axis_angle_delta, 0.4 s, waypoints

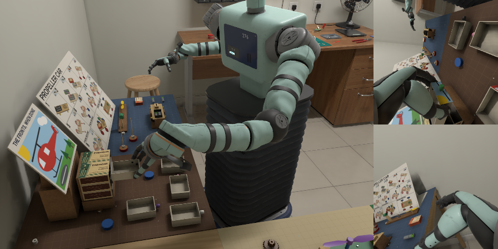R 244 -421 91, 55 78 -30, 80 -59 -5, 81, tips 13 -10 103, 18 89 104, 3 90 105. L 636 230 105, 53 -21 -82, 36 93 0, 47, tips 13 -11 104, 18 -70 105, 3 -70 105. Base. Camera 843 856 637, -43 -74 -52, -86 51 -1

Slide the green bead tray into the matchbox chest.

right position: 0.0 0.0 0.0; rotation: -0.33 -0.92 0.21 0.2
left position: 1.1 -0.5 0.0; rotation: 0.01 0.08 1.00 1.3; gripper: 3.3; thumb: 0.1 -1.7 -0.3; index: -0.1 1.1 -0.1; middle: 0.0 0.6 -0.1
base: 0.0 0.0 0.0
